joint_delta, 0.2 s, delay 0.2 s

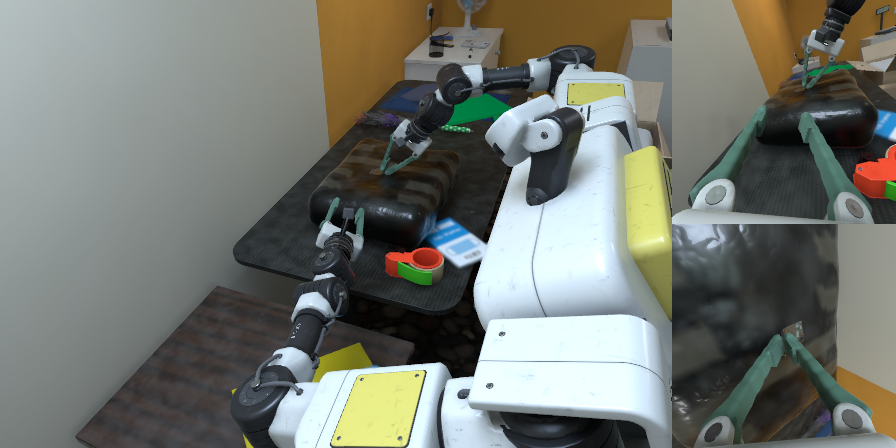R joints 11 99 23 111 -54 -10 27, 606 -578 152, 57 -2 -82, 82 -4 57, 1. L joints 102 7 -92 89 6 -9 -140, 603 -280 190, 29 -95 -4, -86 -24 -45, 50. Torso joints 296. Camera 159 620 851, 39 -72 -57, -90 -42 -8

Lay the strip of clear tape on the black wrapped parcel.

R387680527375476697552499 L501500500500499499501500
